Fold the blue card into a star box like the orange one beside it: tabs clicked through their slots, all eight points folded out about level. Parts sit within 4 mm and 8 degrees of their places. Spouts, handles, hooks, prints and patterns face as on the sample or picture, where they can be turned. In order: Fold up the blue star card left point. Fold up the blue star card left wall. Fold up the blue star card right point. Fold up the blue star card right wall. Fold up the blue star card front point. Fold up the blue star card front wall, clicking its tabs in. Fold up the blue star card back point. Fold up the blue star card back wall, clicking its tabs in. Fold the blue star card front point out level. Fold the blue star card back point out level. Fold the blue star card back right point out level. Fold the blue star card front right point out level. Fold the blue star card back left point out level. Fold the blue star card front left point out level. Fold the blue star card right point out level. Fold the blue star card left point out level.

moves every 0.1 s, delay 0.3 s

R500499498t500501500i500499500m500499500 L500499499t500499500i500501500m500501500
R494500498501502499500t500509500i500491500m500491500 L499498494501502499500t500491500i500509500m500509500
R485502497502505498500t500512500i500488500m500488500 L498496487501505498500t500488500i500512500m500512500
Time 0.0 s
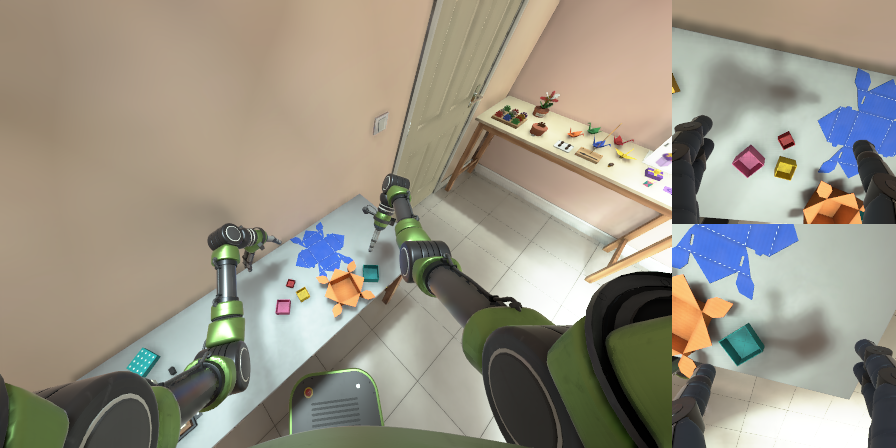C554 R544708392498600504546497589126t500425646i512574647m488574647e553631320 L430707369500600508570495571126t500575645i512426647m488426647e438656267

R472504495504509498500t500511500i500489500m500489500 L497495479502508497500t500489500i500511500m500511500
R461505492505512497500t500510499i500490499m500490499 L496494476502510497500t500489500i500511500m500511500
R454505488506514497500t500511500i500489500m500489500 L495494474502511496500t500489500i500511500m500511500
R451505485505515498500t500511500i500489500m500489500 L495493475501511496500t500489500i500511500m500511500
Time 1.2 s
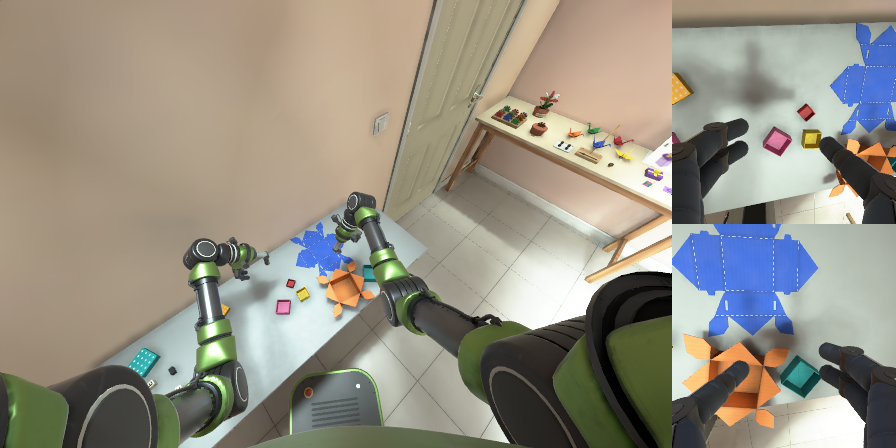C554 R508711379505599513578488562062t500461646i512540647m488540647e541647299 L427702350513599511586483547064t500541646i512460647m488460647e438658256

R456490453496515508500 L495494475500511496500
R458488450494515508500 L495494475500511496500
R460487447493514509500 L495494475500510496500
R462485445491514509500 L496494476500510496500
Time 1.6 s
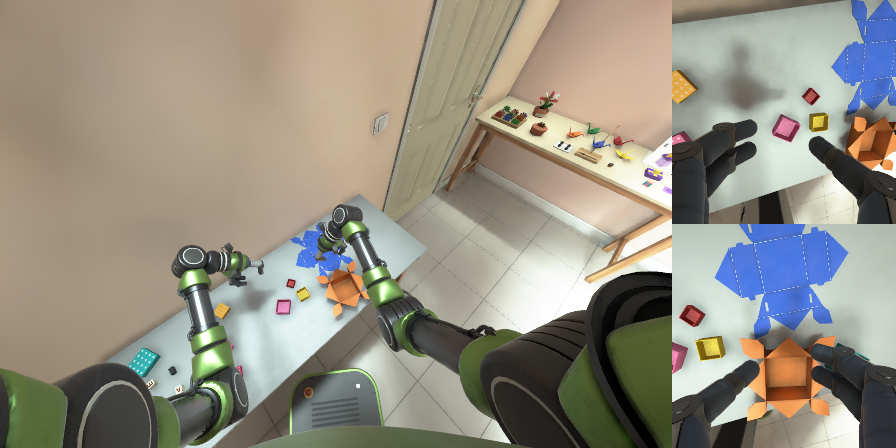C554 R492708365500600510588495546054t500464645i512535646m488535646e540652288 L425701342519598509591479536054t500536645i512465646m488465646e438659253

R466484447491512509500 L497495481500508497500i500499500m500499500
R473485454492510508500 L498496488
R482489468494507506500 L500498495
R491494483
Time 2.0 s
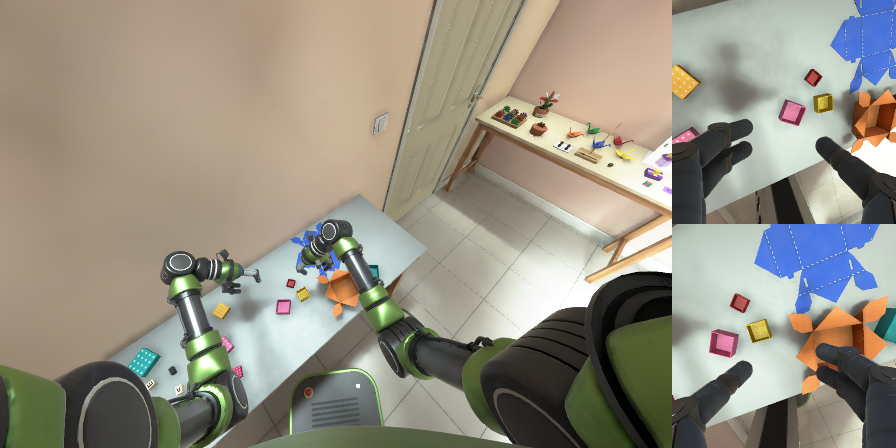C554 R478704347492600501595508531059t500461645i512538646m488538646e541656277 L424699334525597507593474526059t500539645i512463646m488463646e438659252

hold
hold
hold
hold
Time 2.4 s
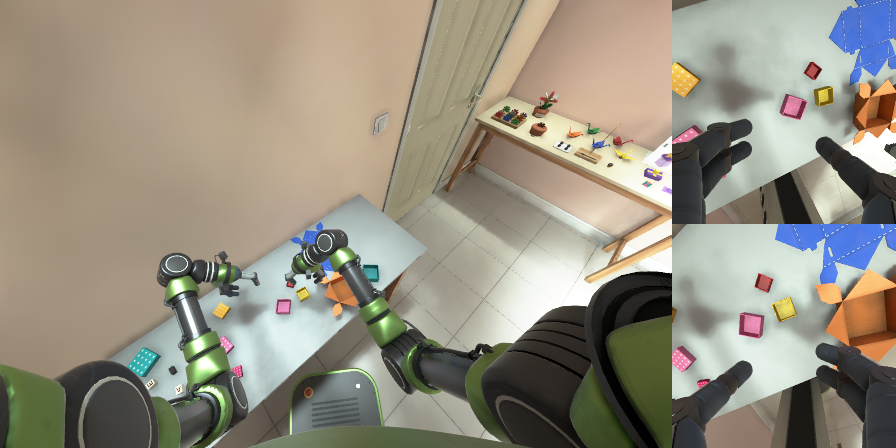C554 R473701340487599497596514525059t500461645i512538646m488538646e542657272 L423699333525597507593474524059t500539645i512462646m488462646e438659252

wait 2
R502499498 L501499498
R502499498 L501499498
R502499498
hold
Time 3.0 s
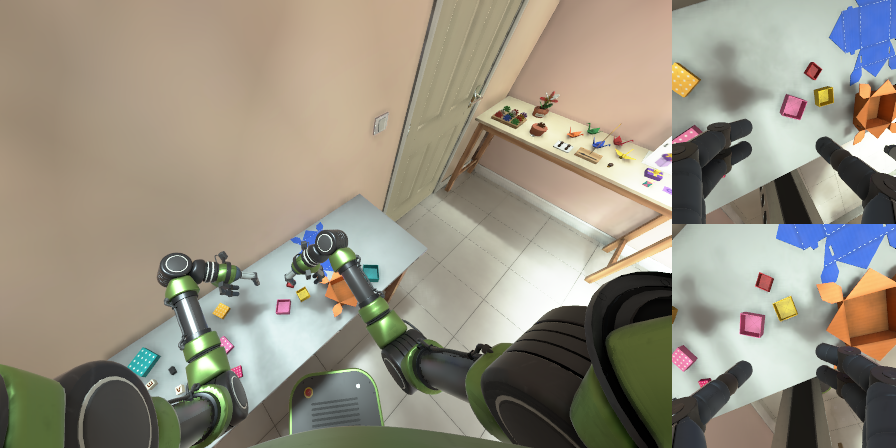C554 R473701339486599497596514525059t500461645i512538646m488538646e542657272 L423699333525597507593474524059t500539645i512462646m488462646e438659252

hold
hold
B501498501
L501499499 B505493504
B511485509
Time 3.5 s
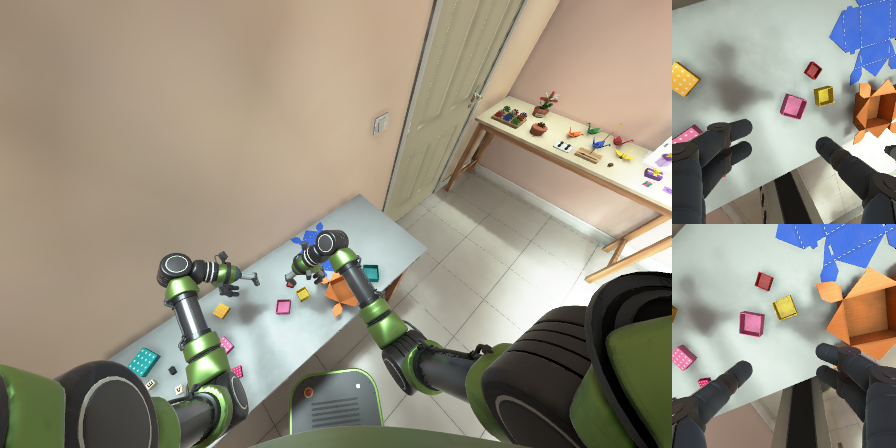C554 R473701339486599497596514525059t500461645i512538646m488538646e543657272 L423698333525597507593474524059t500539645i512462646m488462646e438659252

B517476514
B523469518
B528462522
B532457525
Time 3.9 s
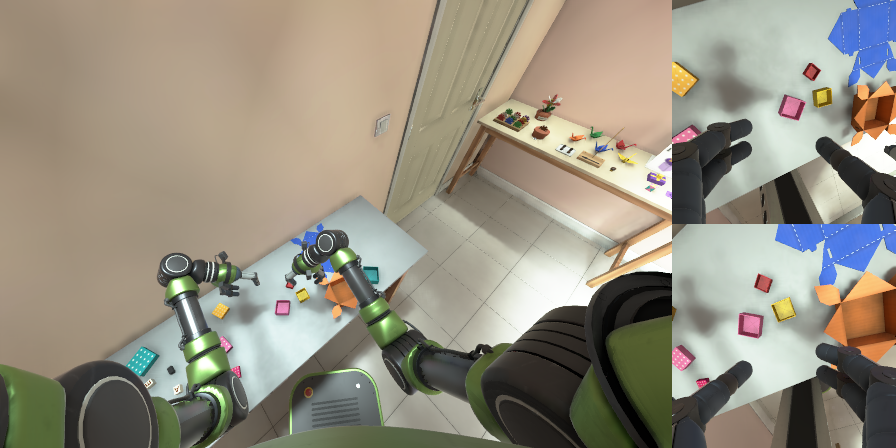C554 R474701340487599497596514525059t500461645i512538646m488538646e545657274 L425698334526596507593474524059t500539645i512462646m488462646e440659253

B535452528
B539448531
B541445533
B543443534
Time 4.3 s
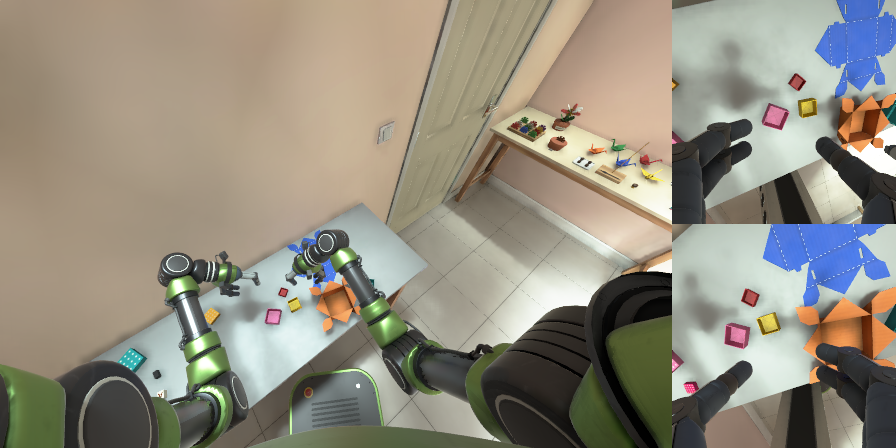C554 R474701339486599497596514525059t500461645i512538646m488538646e543657272 L424698333525597507593474524059t500539645i512462646m488462646e438659252

B544441534
B544441535
B543442534
B541445533
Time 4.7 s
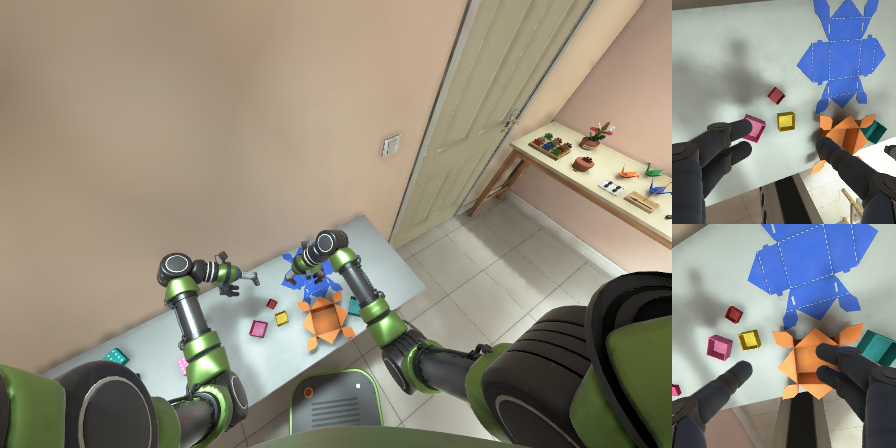C554 R473701340487599497596514525059t500461645i512538646m488538646e543657272 L423698333525597507593474524059t500539645i512462646m488462646e438659252

B539448531
B535452529
B532457525
B527463522
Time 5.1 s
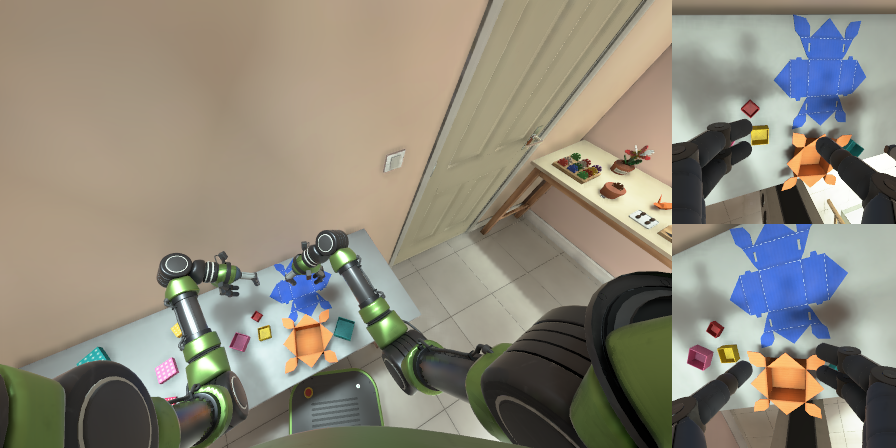C554 R473701339486599497596514525059t500461645i512538646m488538646e542657271 L423698333525597507593474524059t500539645i512462646m488462646e437659251

B522470518
B517477514
B512484509
B506492504
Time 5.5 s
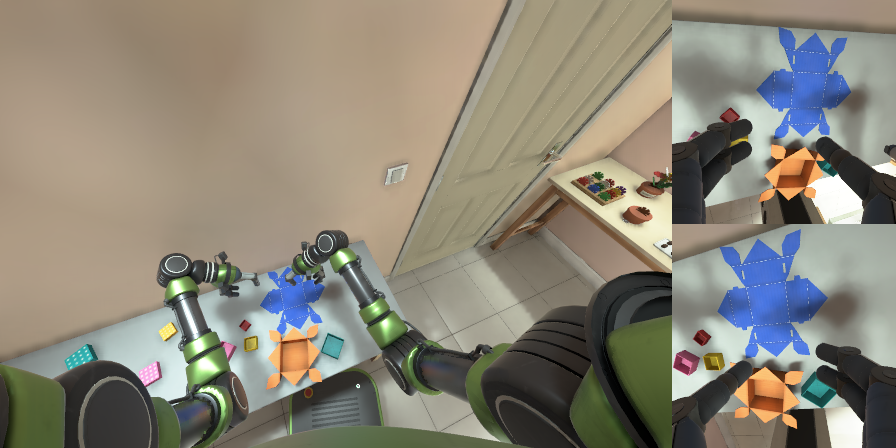C554 R473701338486599496596514525059t500461645i512538646m488538646e541657271 L423698332525597507594474524059t500539645i512462646m488462646e437659250

hold
hold
hold
hold
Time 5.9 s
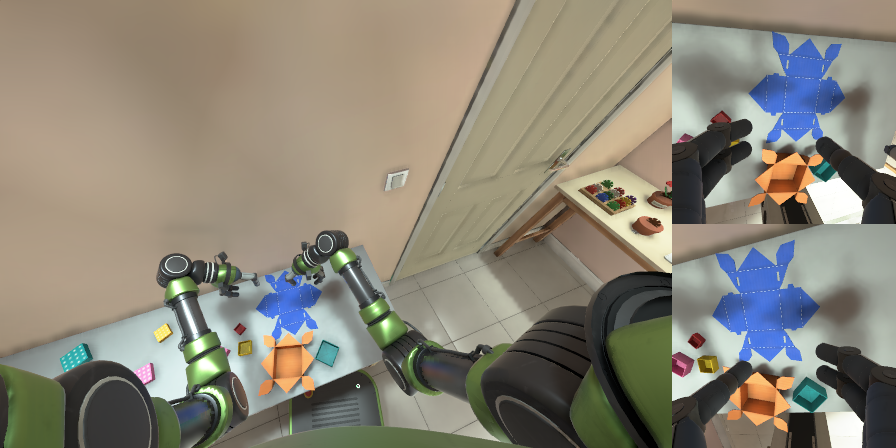C554 R473701338486599496596514525059t500461645i512538646m488538646e542657271 L423698332525597507594474524059t500539645i512462646m488462646e437659250

hold
hold
hold
hold
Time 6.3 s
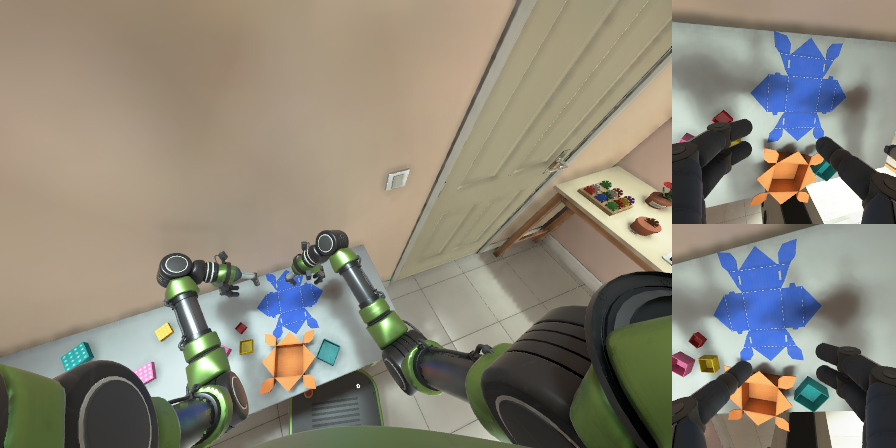C554 R474701339487599497596514525059t500461645i512538646m488538646e543657272 L424698333525597507593474524059t500539645i512462646m488462646e438659252

hold
hold
hold
hold
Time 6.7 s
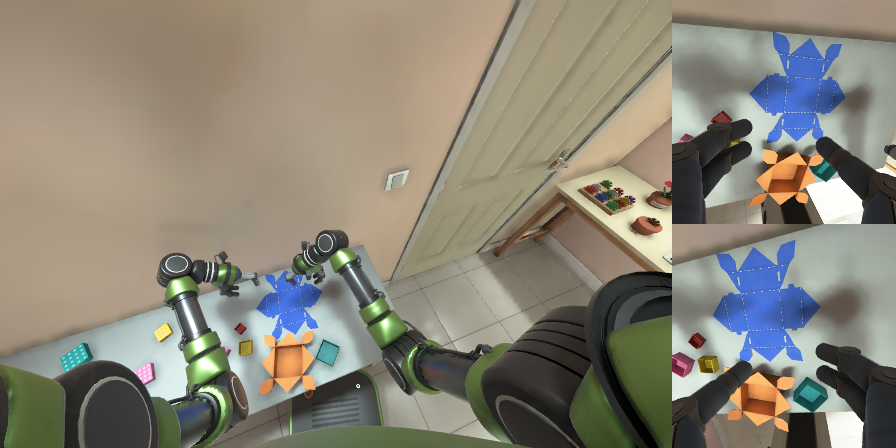C554 R473701339486599497596514525059t500461645i512538646m488538646e542657272 L423698333525597507593474524059t500539645i512462646m488462646e438659251

R501500500 L501500500
R501504499e500505501 L501504499e500505501
R501512499e500512501 L501511499e500512501
R501521498e500520500 L501520498e500520500
R501528499e500524500 L501528499e500525500
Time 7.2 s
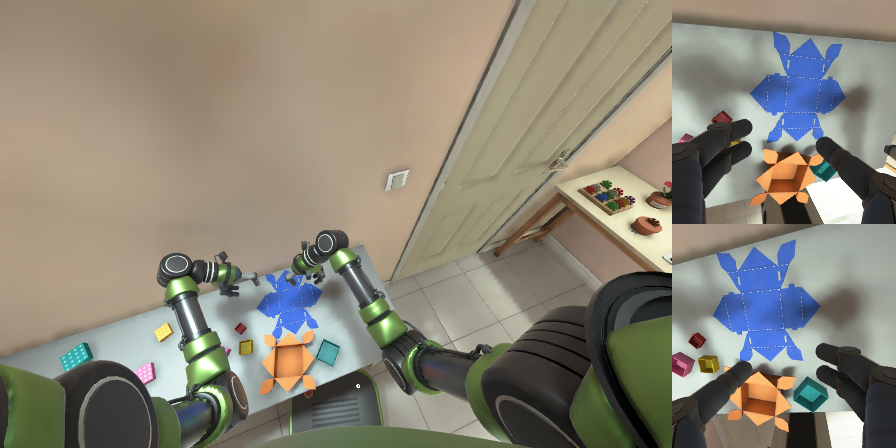C554 R473701339486599497596514525059t500461645i512538646m488538646e542657272 L423699333525597507593474524059t500539645i512462646m488462646e438659252

R501531499e500526500 L501532499e500526500
R501530499e500526501 L501530499e500526501
R501527499e500526501 L501527499e500526501
R501525499e500526501 L501524499e500526501
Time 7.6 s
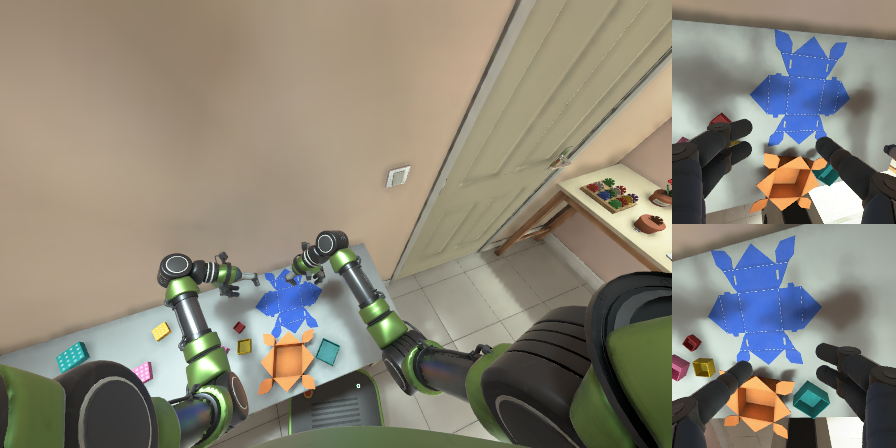C554 R473702339486599497596514525059t500461645i512538646m488538646e543658272 L424699333525597507593474524059t500539645i512462646m488462646e438660252

R501524499e499526501 L501524499e499526501
R501525499e499526501 L500524499e499526501
R500525499e499526501 L500525499e499526501
R500525499e499526501 L500525499e499526501
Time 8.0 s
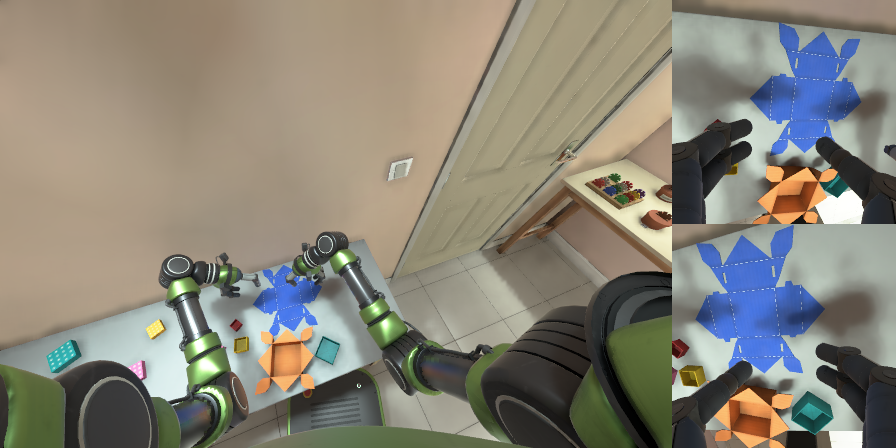C554 R473703339486599497596514525059t500461645i512538646m488538646e543658272 L424700333525597507593474524059t500539645i512462646m488462646e438660251

R500523499e499526501 L501524499e500526501
R501519499e499526501 L501519499e499526501
R501511499e499519501 L501511499e499519501
hold
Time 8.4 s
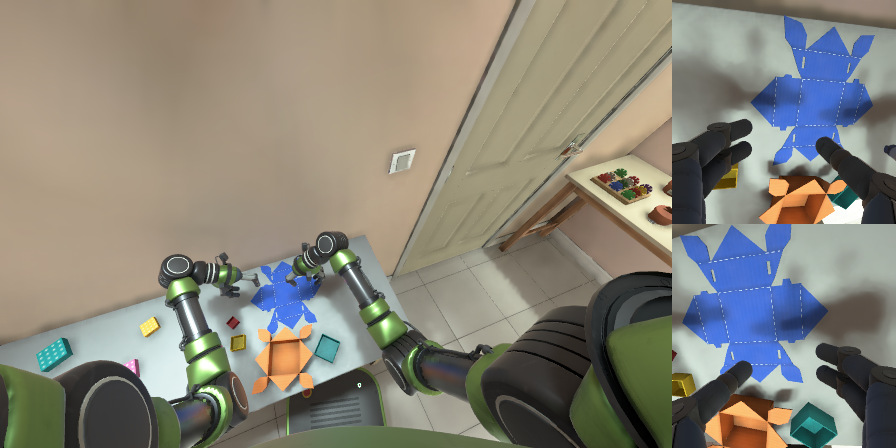C554 R473703339487599497596514525059t500461645i512538646m488538646e543658272 L423700333525597507593474524059t500539645i512462646m488462646e438660251

hold
hold
R500509498504500498500 L501504500
R499518497509500495500 L501507501500500499500
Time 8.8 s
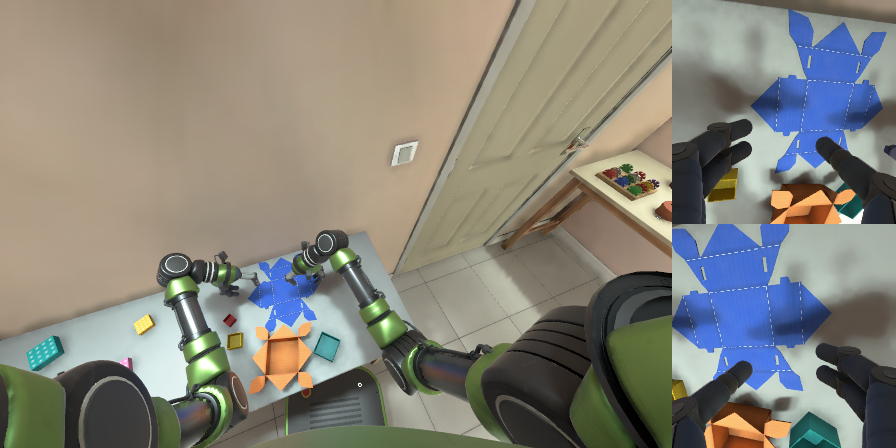C554 R473700339486599497596514525059t500461645i512538646m488538646e543657272 L423698333525597507593474524059t500539645i512462646m488462646e438659252

R498528494514501493500 L501511502
R498532493517501491500 L500512502501500498500
R498535492518502491500 L500514501501500498500
R498534493518502491500 L501514501
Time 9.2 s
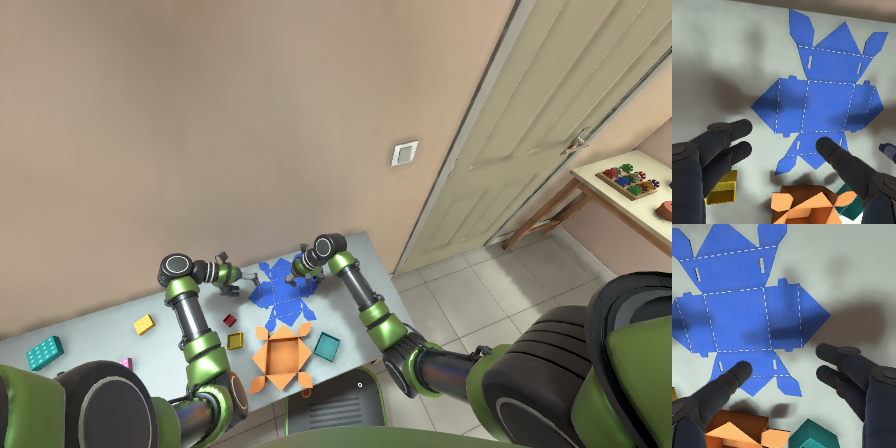C554 R473705339491599504596508525059t500461645i512538646m488538646e543658269 L424700333526596507593473524059t500539645i512462646m488462646e438659252

R499531494514502492500 L501512501500500498500
R499525496510501494500 L501510501
R501521498505501496500 L501509501501500498500
R501517499503501497500 L502508500
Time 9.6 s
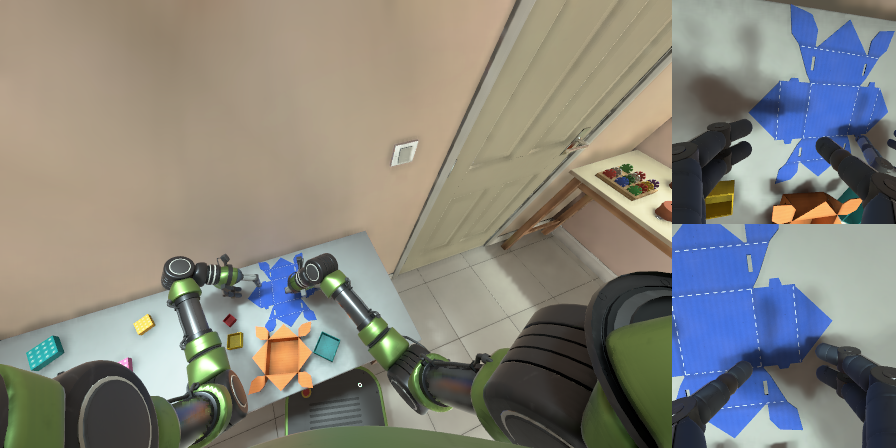C554 R472717337502597524597492523059t500461645i512538646m488538646e545659263 L424705334528596507593471524059t500539645i512462646m488462646e438659253

R502511499
Rt500499501
Rt500497501
Rt500497502
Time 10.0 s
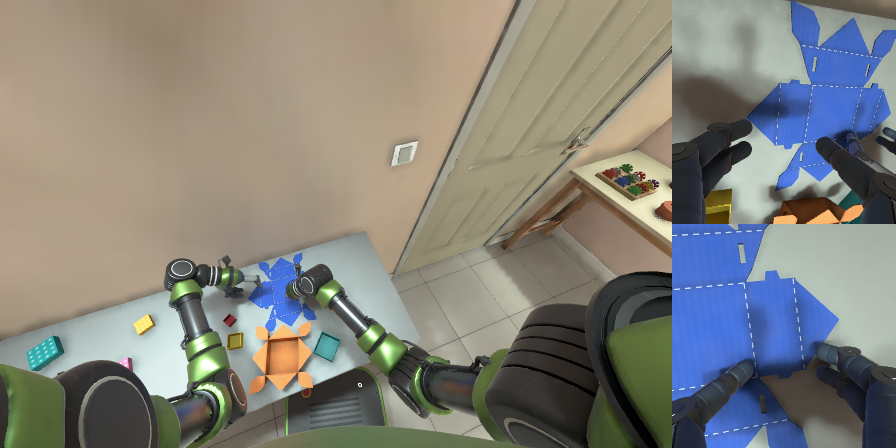C554 R472722337506596529597488522058t500463644i512538646m488538646e545659263 L424708335530595508592469524059t500539645i512462646m488462646e437659253

hold
Rt500496502
hold
hold
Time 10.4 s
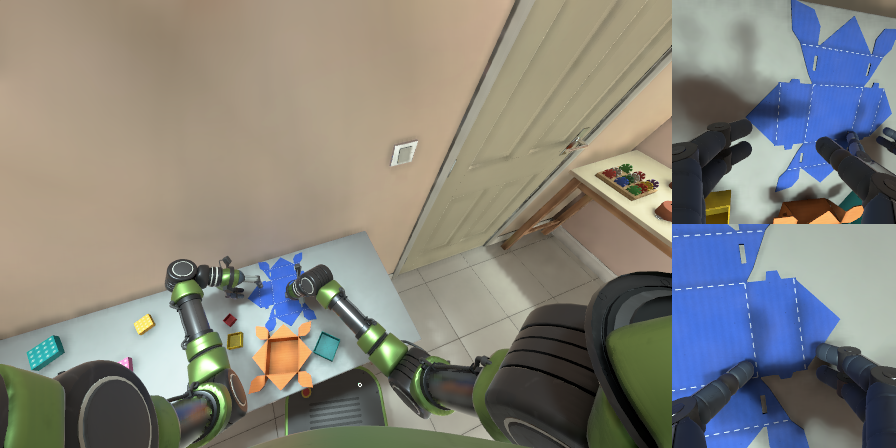C554 R472722337505596529597489522058t500463645i512538646m488538646e545659263 L424708335530595508592469524059t500539645i512462646m488462646e437659253

Rt500495501 L500500501
hold
Rt500494501
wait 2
R511507500t500494502 L509501501500500498500
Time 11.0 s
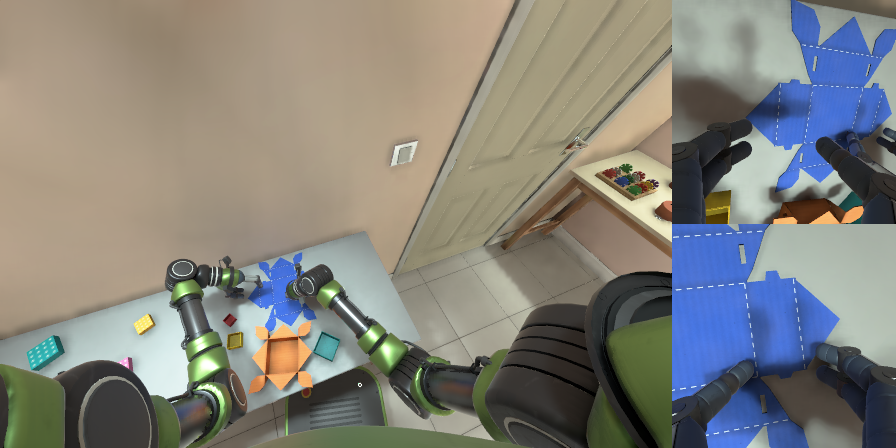C554 R472722337504596529597489522058t500462645i512538646m488538646e545659263 L424708335530595508592469524059t500539645i512462646m488462646e437659254

R521507501 L517503502500500497500
R530507503t500494501 L525504503501500496500
R536508503t500500501 L528505503501500495500
R538508503t500504500 L530505503502499495500
R539508503t500508501 L531505503501499495500
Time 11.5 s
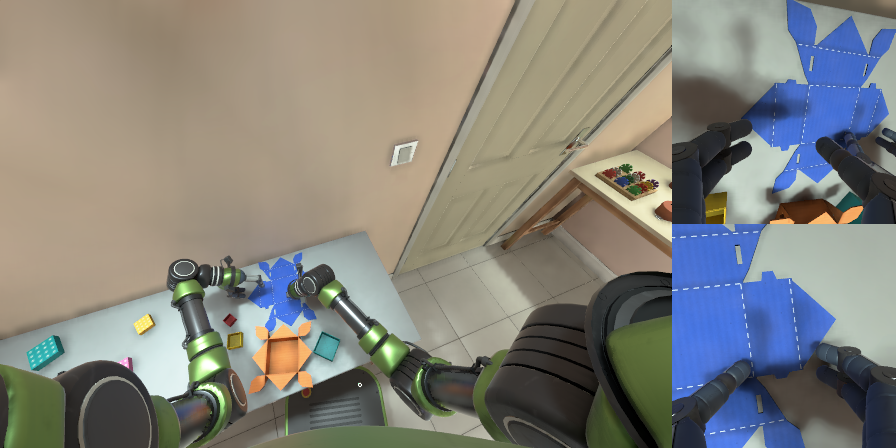C554 R475721338504596529597489522066t500454646i512538646m488538646e548659261 L427709336532594508591467524059t500539645i512462646m488462646e438659253

R539508503t500510500 L531505503501499495500
R538508503t500511500 L530505504501500495500
R538508503t500512500 L530505504502500495500
R537508503t500511500 L531505504502500495500
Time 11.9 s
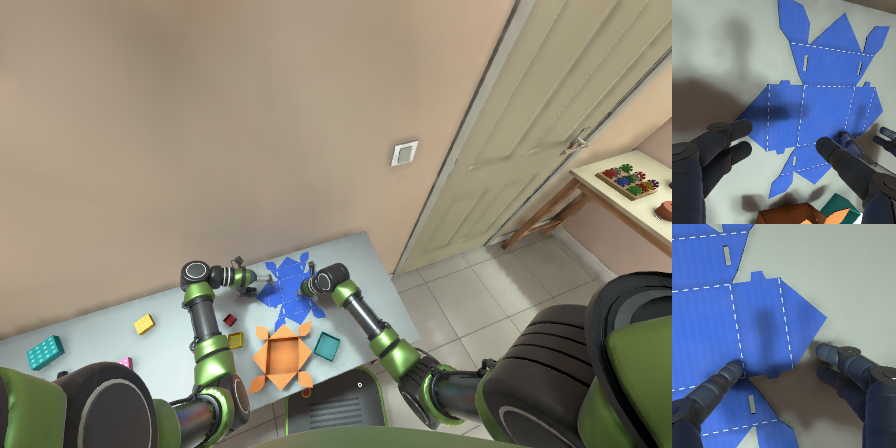C554 R486721340503596529597490522069t500452646i512538646m488538646e552659257 L437710337537592510589462524059t500539645i512462646m488462646e440659250

R538507504t500509500 L532506504
R537507503t500507500 L532506504501500496500
R536507503 L530506504501500497500
R532507502t500504501 L526505503501500497500
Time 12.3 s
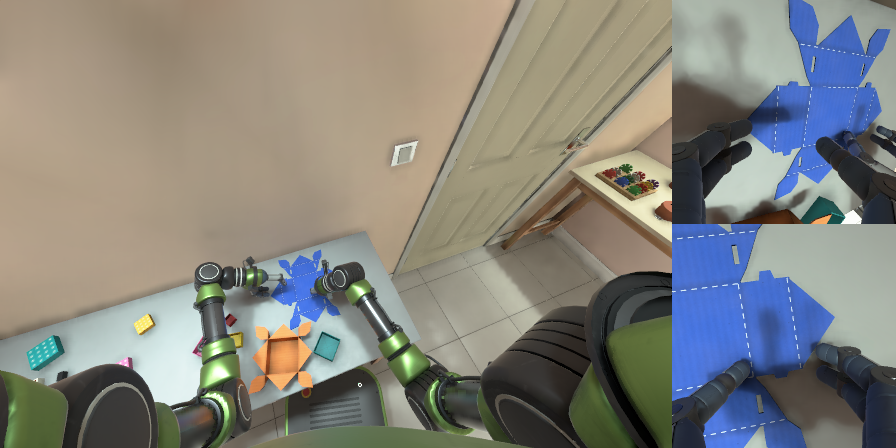C554 R497722341504596529597490522060t500461645i512538646m488538646e554659253 L447712338542590511587457523059t500539645i512462646m488462646e441659249

R522507501t500502501 L518504502
L509504501
R505507499t500501501
Rt500501501 L501501500
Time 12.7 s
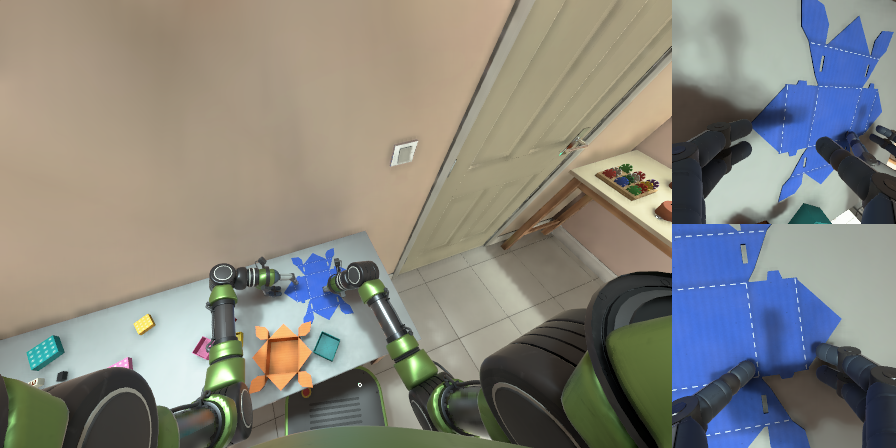C554 R507722343504596529597489522056t500464645i512538646m488538646e555659251 L457714340545589512585453523059t500539645i512462646m488462646e442659248

Rt500500501
hold
Rt500499501
hold
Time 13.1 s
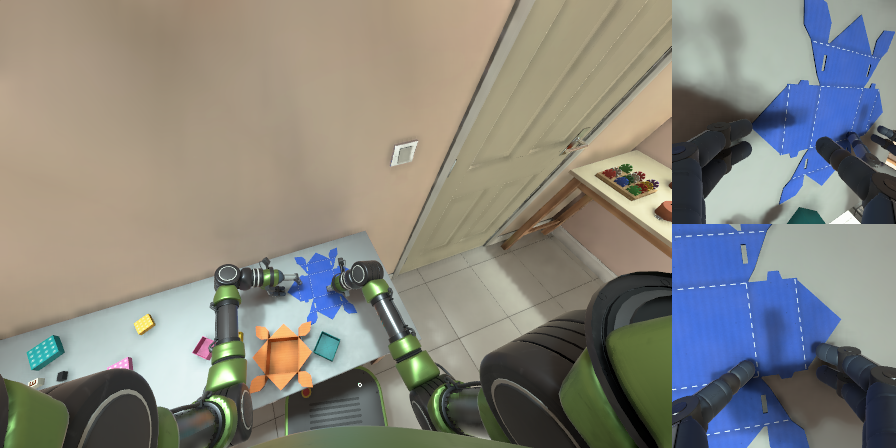C554 R509722343504596529597489521057t500463645i512538646m488538646e555659251 L458715340546588512585453523059t500539645i512462646m488462646e442659248

Rt500498501 L502503501
R503509498 L504508503500501501500
R503510498t500497501 L507512504
R503511498 L508512504500501502500
L509509503
Rt500496502 L511505503
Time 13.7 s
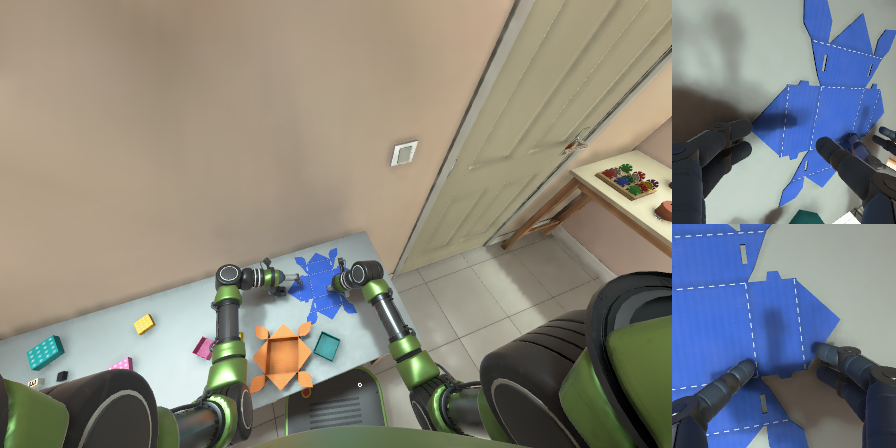C554 R509722343504596529597489521058t500463645i512538646m488538646e555659251 L459717341545589512586454522059t500539645i512462646m488462646e442659249

L510500502
Rt500495502 L507496501
L506494501500500501500
Rt500494501 L507491501499500503500i500503500m500504500
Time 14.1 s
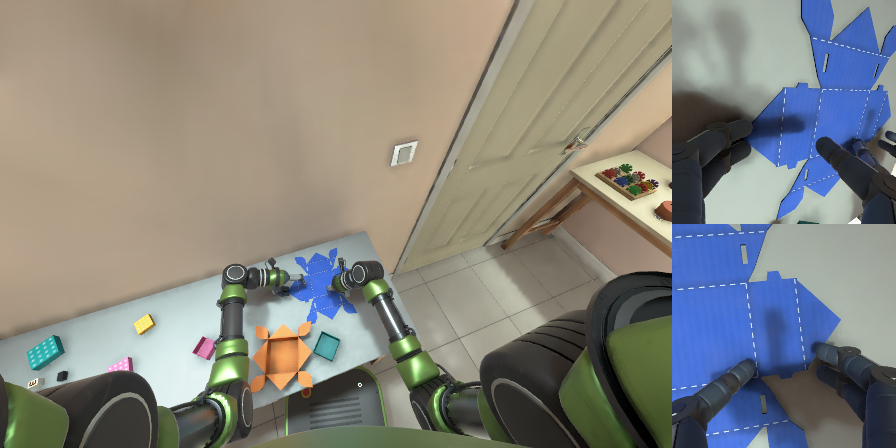C554 R509722343504596529597490522057t500463645i512538646m488538646e555659251 L462719342544589511586455522061t500539645i512461647m488460646e442659250

Rt500493501 L509488502499500505500i500504500m500506500
L511487502498500507500i500506500
Rt500492502 L513484503498500508500i500507500m500509500
L515482503498500506500i500509500m500511500
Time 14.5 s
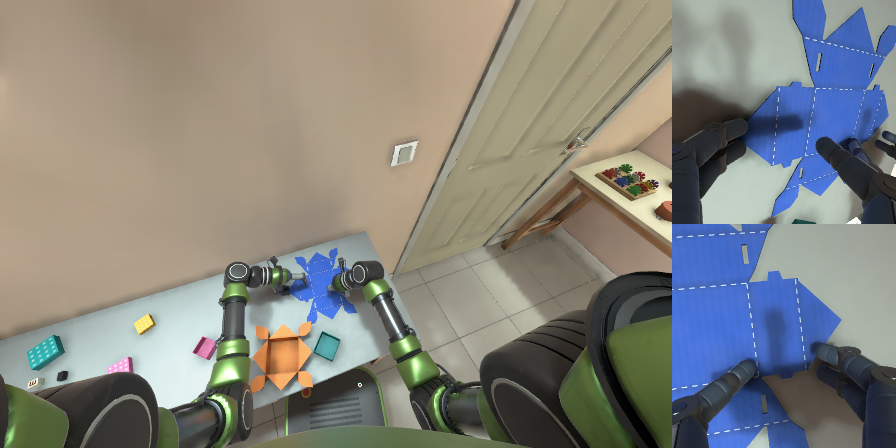C554 R509722343504596529597490522057t500464645i512538646m488538646e555659251 L463717342540591511588458522065t500539645i512457647m488456647e443659249

Rt500491502 L516480503499500504500i500510499m500512499
R502511498 L515479504499500502500i500502500m500502500
R502511498499500496500t500491501 L512483504i500498500m500497500
L507489503
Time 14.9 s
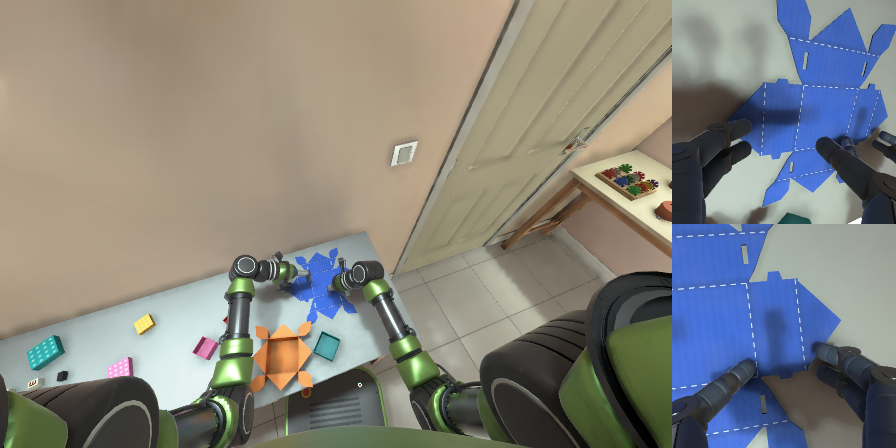C554 R509722343504596529597490522058t500463646i512538646m488538646e555659251 L467711343533594509591466523057t500539645i512464647m488465647e443659249

Rt500491501 L498492500500500499500
Rt500491501 L488490497501500497500
L479494494502500494500i500499500
R501510498t500490501 L471506493502500492500
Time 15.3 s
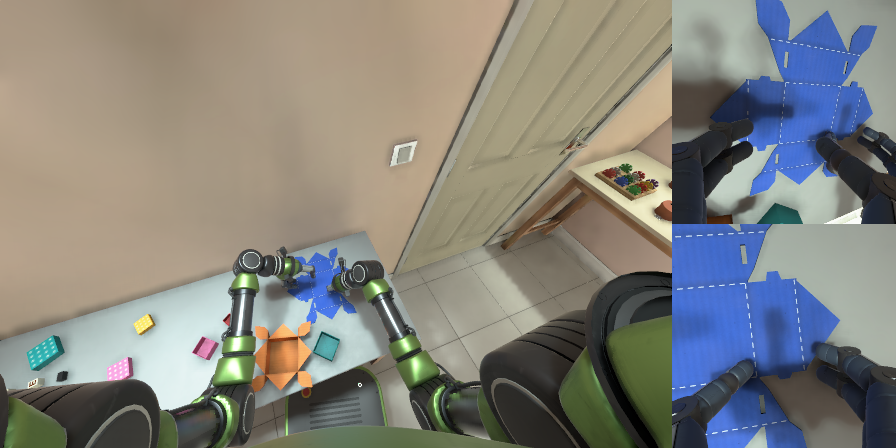C554 R509722343504596529597490522059t500462645i512538646m488538646e554659251 L470706344532594508591467523059t500539645i512463647m488463646e443659249

R501509498 L471518493502500492500
R501508498 L476525494501500494500
R501507498 L485521496501500496500
L493513498
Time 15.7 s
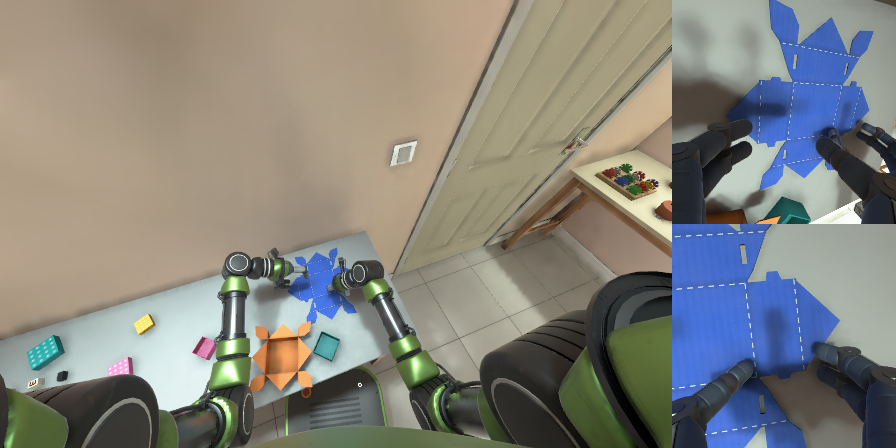C554 R509722343504596529597489522059t500462645i512538646m488538646e554659251 L462707342539591510589459523059t500539645i512462647m488463646e442659248

hold
Rt500490501
hold
hold
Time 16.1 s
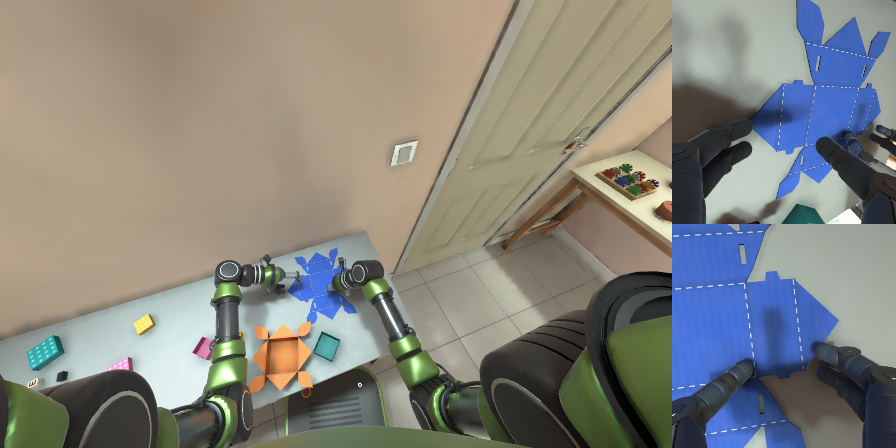C554 R509721343505596529597489522060t500461645i512538646m488538646e555659251 L458712340543590511587456522059t500539645i512462647m488463646e442659248

hold
hold
L499501500
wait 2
L500500500
hold
Rt500490502
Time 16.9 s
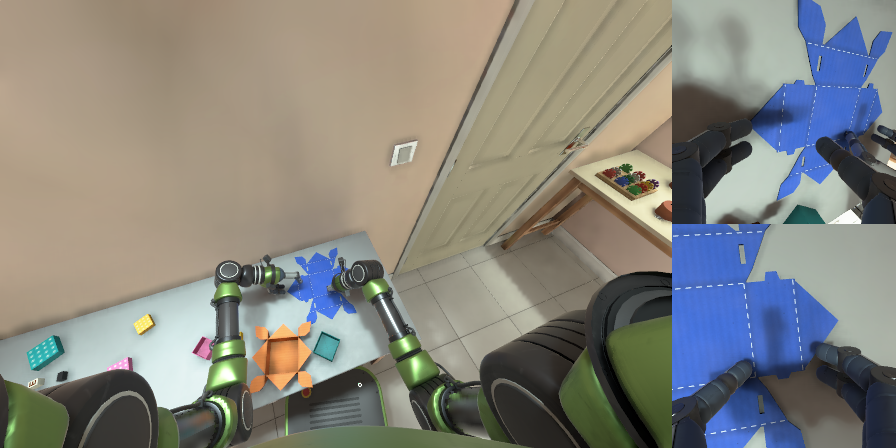C554 R509721343505596529597489521060t500461646i512538646m488538646e554659251 L458713340542590511587456522059t500539645i512462647m488463646e442659248

hold
L500504500500500499500
R500509498 L501512501500501498500
R500510498 L503518502500501497500
R500512498 L506519503500501499500
Rt500490500 L509515503
L512509503
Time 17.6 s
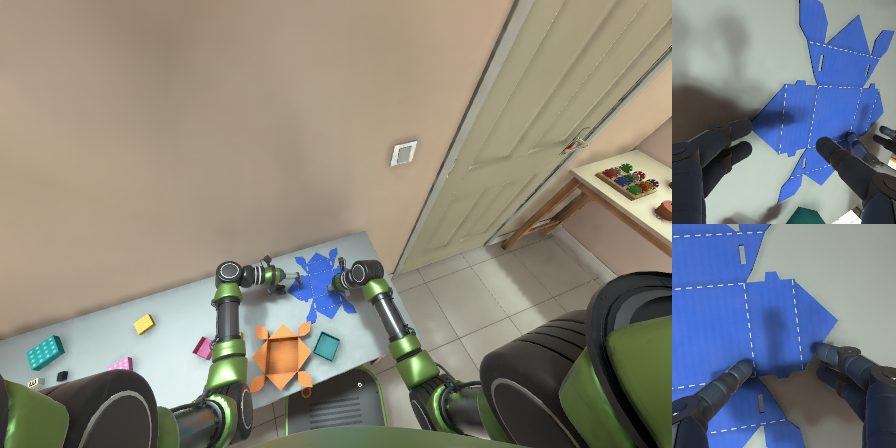C554 R509721343505596529597489522060t500461646i512538646m488538646e554659251 L459716341544589511586455522059t500539645i512462647m488463646e441659250

R501512498 L511502503
L507496502
L505493502500500501500
L506490502500500503500
